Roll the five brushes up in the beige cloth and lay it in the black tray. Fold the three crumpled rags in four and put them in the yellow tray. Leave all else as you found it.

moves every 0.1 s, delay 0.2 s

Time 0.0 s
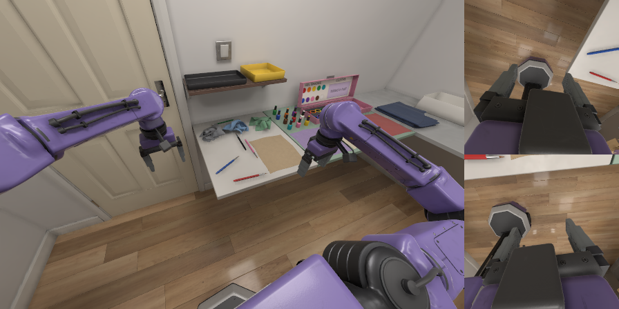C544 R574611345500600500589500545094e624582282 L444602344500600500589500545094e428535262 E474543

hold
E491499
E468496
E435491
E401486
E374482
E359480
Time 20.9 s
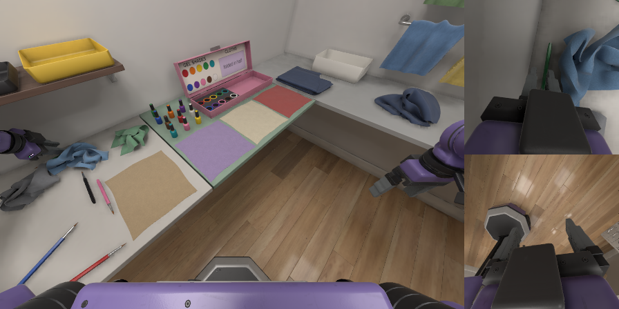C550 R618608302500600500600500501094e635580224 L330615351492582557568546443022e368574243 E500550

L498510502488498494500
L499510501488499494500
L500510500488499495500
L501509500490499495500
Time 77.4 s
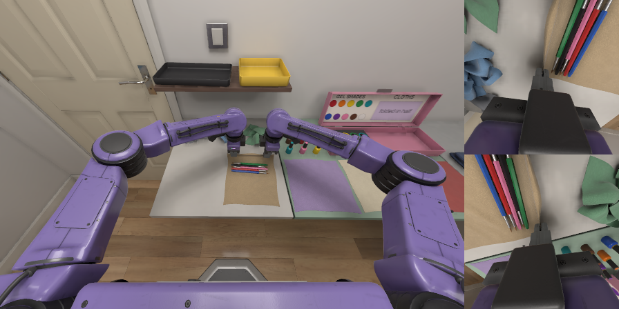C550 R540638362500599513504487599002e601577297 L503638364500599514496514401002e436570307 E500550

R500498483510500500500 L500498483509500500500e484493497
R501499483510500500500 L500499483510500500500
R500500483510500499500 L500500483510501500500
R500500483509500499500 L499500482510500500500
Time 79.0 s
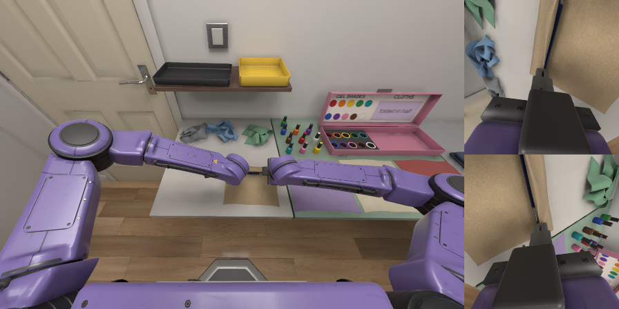C550 R540640341502584555504445584002e617579284 L503640343502583555496555417002e425561304 E500550

hold
hold
R500503500503500499500 L499503499504500500500e499505501
R500506499507500499500 L499506498507500499500
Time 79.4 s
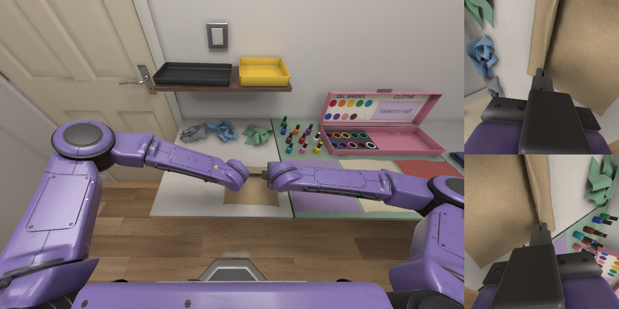C550 R540642340502582557504443582002e618580283 L503642341502582557496557418002e426561304 E500550

R500508498510500499500 L499508497510500499500
R500508497510500499500 L500508497510500499500
R500505498507500500500
hold
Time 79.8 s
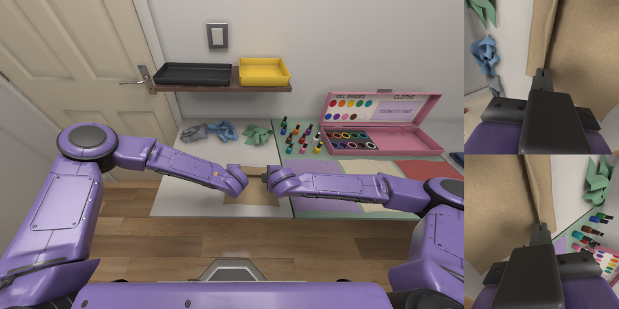C550 R540644339503577563503437577002e618582283 L503644341503577564497564423002e426563305 E500550

hold
hold
R500500499500500500511 L500500500500500500511
hold
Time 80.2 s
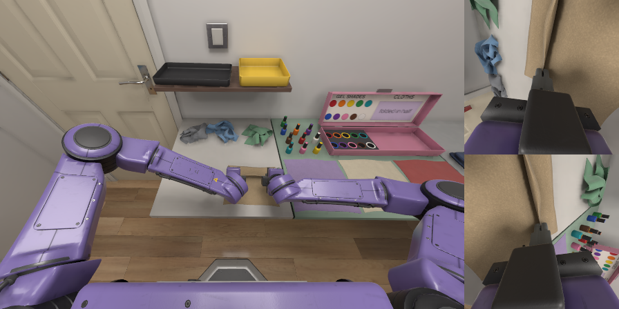C550 R540645339502574567503433574002e618583283 L503645340503574567497567426002e427564305 E500550

hold
R500500500
hold
hold
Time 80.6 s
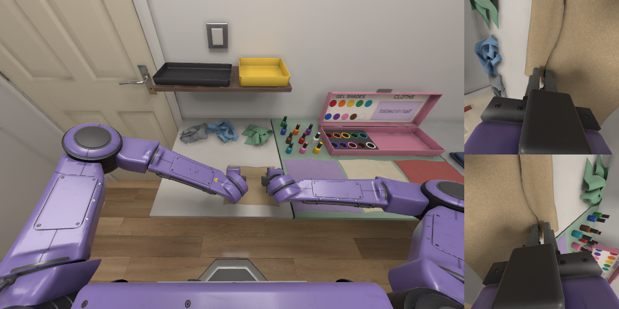C550 R540645339502574567503433574013e618583282 L503645340503574567497567426013e427564305 E500550

R500497498 L500497498
R500495496499500500503 L500495496500500500503
R500491493 L500491493499500500500
R500490489498500500500 L500490490498500500500
R500490486497500500500 L500490487496500500500
R500492484494500500504e503499496 L499493484494499500504
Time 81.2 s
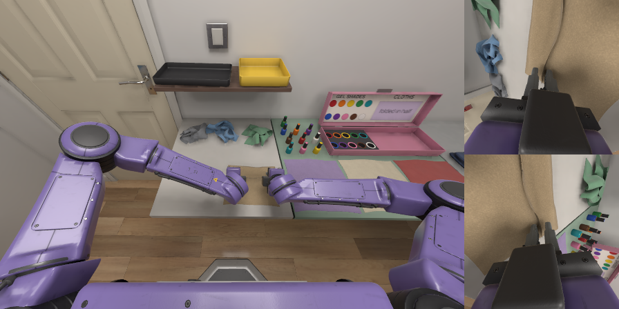C550 R540643337502575566503434575016e618583282 L503643339503575566497567425016e427563305 E500550

R499496481489500500500e502497498 L499496481489499501500
R499500478483500500503 L498499479483499501503
R498501476479500501500 L498500476479499501500e491499498
R497501474477500501503 L497501474478500501503
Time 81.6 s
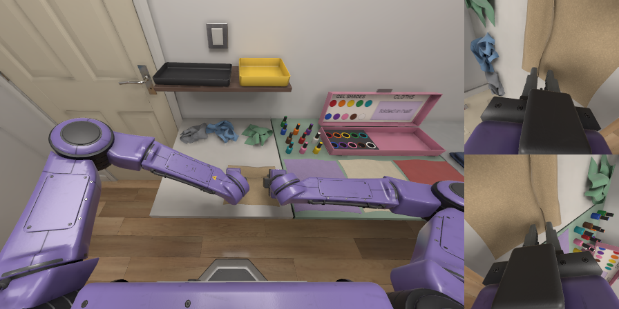C550 R540640332502580559503441580023e620582281 L503641333502580560497560420023e426560304 E500550

R497501472477500501500 L497501471477500501500
R497501471477499501503 L497501471477500501503
R498501472477499501500 L498501471477499501500
R498501473477500501500 L498502472478499501500e495506500
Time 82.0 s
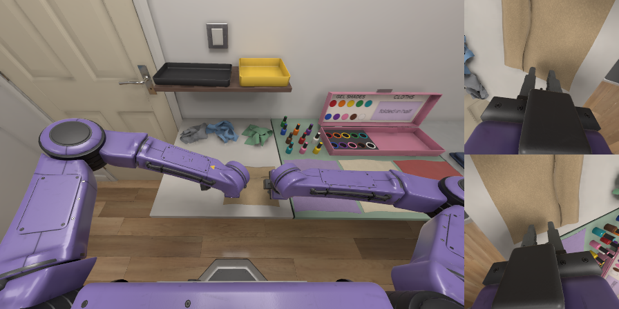C550 R540641322501593537503463593029e619578281 L502641324501593537497537407029e423560303 E500550

R498505474479500501500 L499505473479499501500e495510501
R499509476482500501500 L499509476481500500500
R499512481486500500500 L500512481486500500500
R500512487490500500500 L500512487490500500500
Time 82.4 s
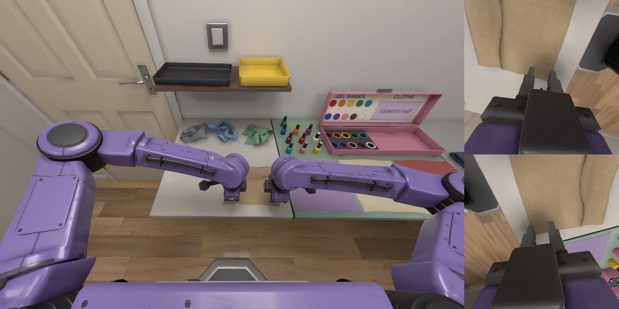C550 R539642313500599512503488599029e619576282 L501642314500599512498512401029e422561303 E500550

R500508493 L500508493
hold
hold
hold
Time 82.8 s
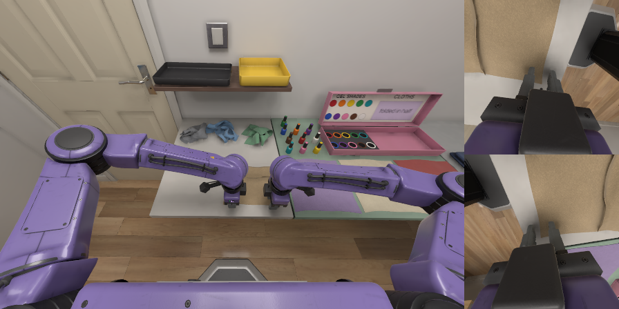C550 R539645309500600501503499600029e618577283 L501645310500600501498501400029e421564304 E500550

hold
R500504500 L500504500
R500507500e499507500 L500507500
R500509500499499500500 L500509500
R500508500 L500508500
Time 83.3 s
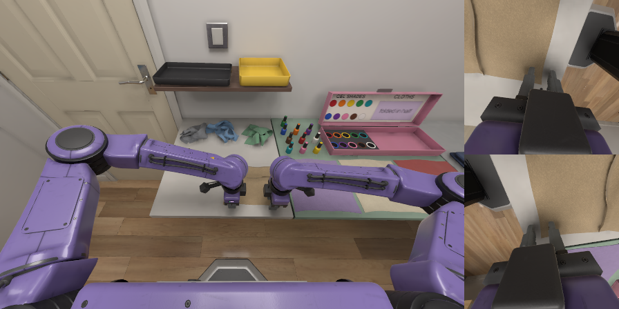C550 R539646309500600501503499600029e618577283 L501646310500600500498500400029e422564304 E500550

R500506501 L500506500
R500503500
hold
hold
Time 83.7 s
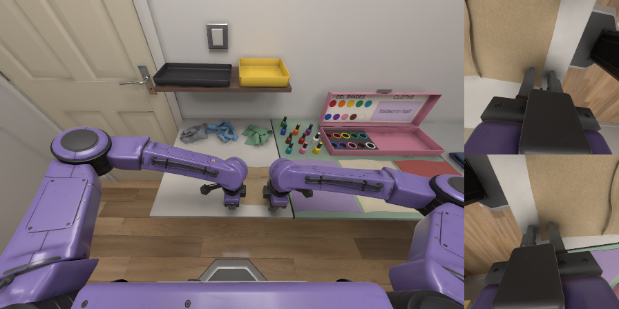C550 R539649309500600500502500600029e618580284 L501648310500600501498501400029e422566304 E500550

R500502500500500500496 L500503500499500500496
hold
R500502500499500500495 L500503500499500500495
hold
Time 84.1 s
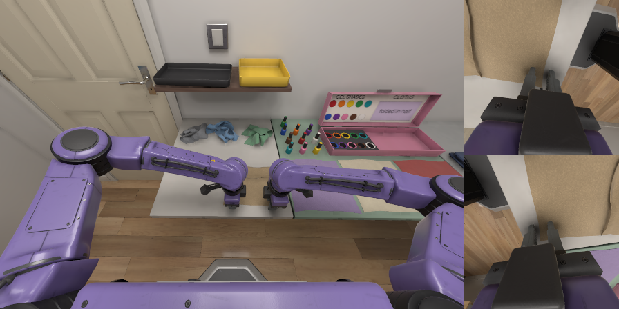C550 R539649309500600500502500600025e618580284 L501648310500600501498501400025e422566304 E500550

R500502500499500500494 L500503499499500500495
hold
L500503499499500500497
hold
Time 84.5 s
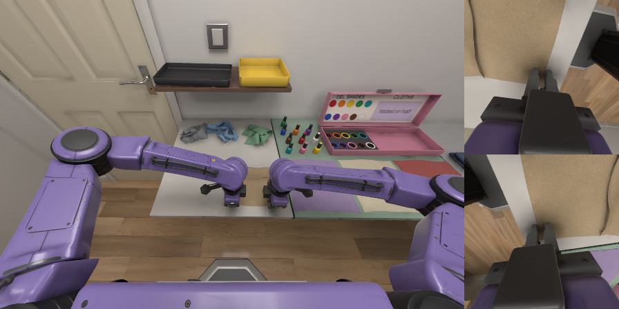C550 R539649309500600500502500600014e618579284 L501648311500600501498501400016e422566304 E500550

R500502499499500500495 L500503499499500500497
hold
R500502499500500500497 L499503499499500500497
hold
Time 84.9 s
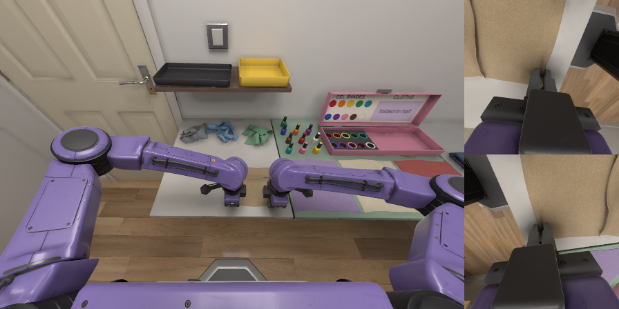C550 R539649309500600500502500600009e618579284 L501648310500600501498501400011e422566304 E500550

R500502499500500500504 L499503499499500500497
hold
R500502500499500500497
R500502500499501500497
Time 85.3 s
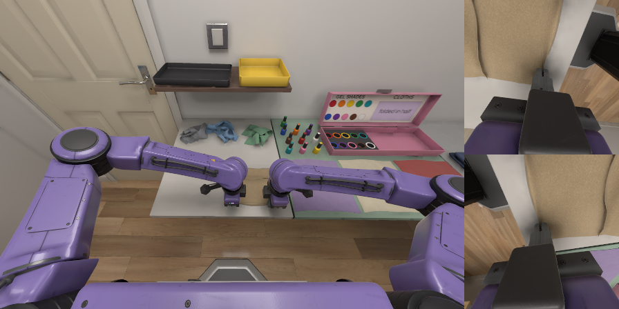C550 R539649309500600500502500600004e618579283 L501648310500600501498501400002e422566304 E500550

L500503500500500500497
hold
hold
hold
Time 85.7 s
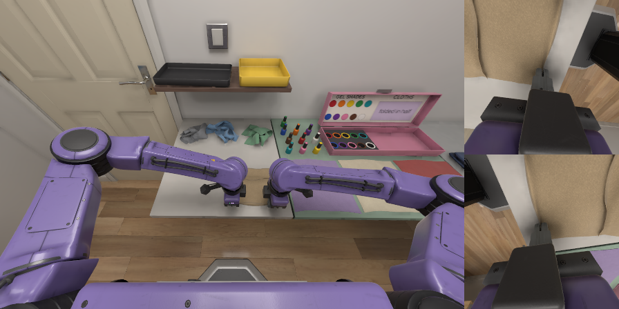C550 R539649309500600500503500600002e618579284 L501648310501600501498501400002e422566304 E500550

R501498501 L500498500
R501492501 L500493501e498498499
R500484504 L500485504e497495498
R500477505 L500477506e498492498
R500474507 L500474508
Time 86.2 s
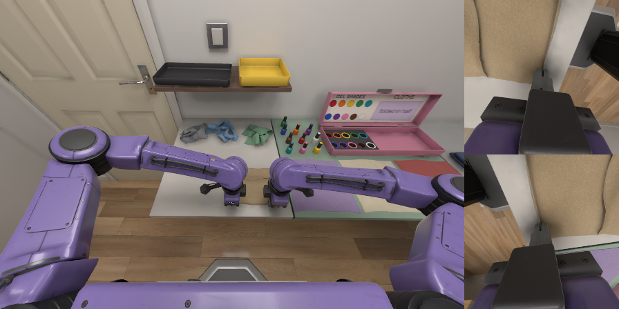C550 R539647309500600499503501600002e618579283 L501647310501600500498500400002e422565304 E500550

R500474509 L500474509
R501475511 L500475511
R501476513 L501476513
R501477515 L501477515
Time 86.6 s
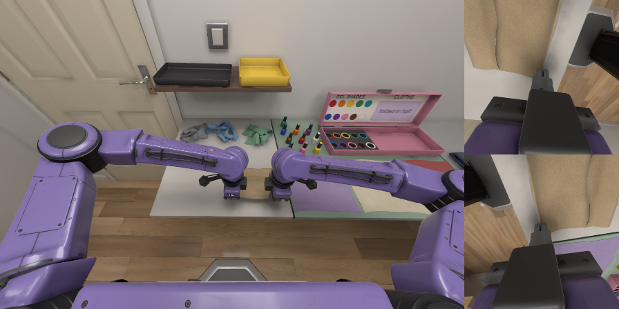C550 R539638312500600500503500600002e618575283 L501639313501600501498501400002e421562303 E500550

R500479517e495493505 L501478517e503494499
R500481520e494496506 L500481519499500501500
R500483521 L500483521
R501485523499500500500 L501485523499500500500
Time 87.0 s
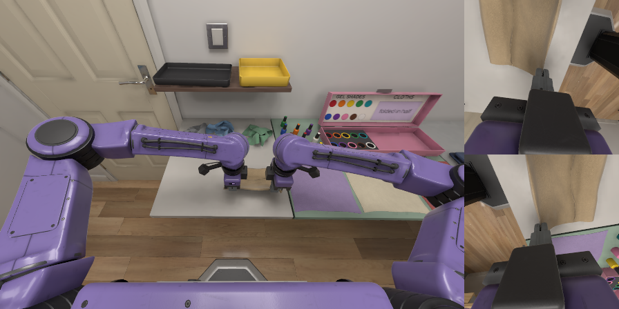C550 R539631317500600499503501600002e617571284 L502630319500600500498500400002e421558302 E500550

R501486524 L501487524499500500500
R501488525499500500500 L501488525
R501490525499500500500 L500490526499500500500
R500492526 L501492526499500500500e509504503
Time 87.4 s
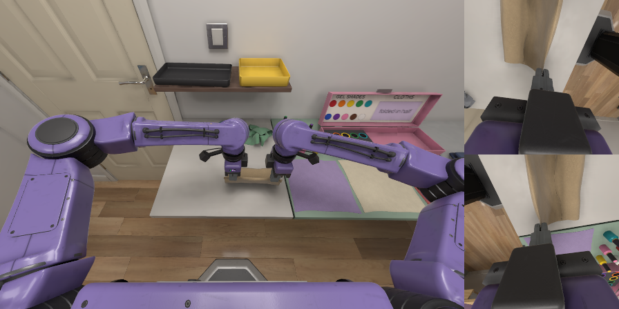C550 R540625325500600498503502600002e614569287 L502625326500600499498499400002e422557302 E500550

R501494527499500500500 L501494526498500500500e508507503
R501497527498500500500 L501498526
R501500527498500500500 L500500527498500500500
R500504526498500500500 L501504527
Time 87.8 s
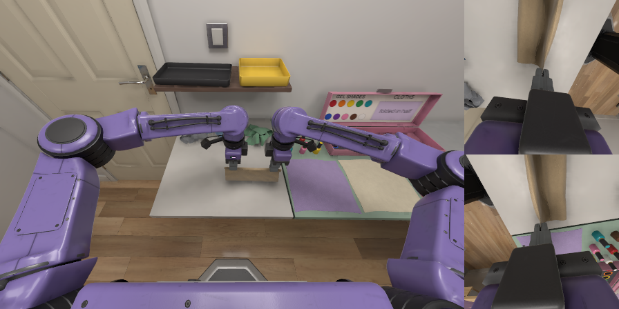C550 R540622334500600497503503600002e611568290 L502622335500600497498497400002e425557303 E500550

R501507526498500500500e487508511 L501507526498500500500
R501510525498500500500 L501510525498500500500
R501512524498500500500 L500512524498500500500
R500514523498500500500 L500514523498500500500
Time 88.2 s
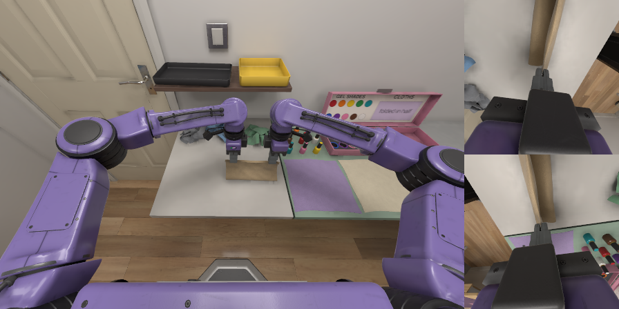C550 R540624343500600493503507600002e606568294 L502624345500600494498494400002e430560305 E500550

R501516522498500500500 L501515522498500500500
R501518520498500500500 L501518520497500500500e518519503
R501520518497500500500 L501520518497500500500e519520503
R500522516497500500500 L501522516497500500500e517521501
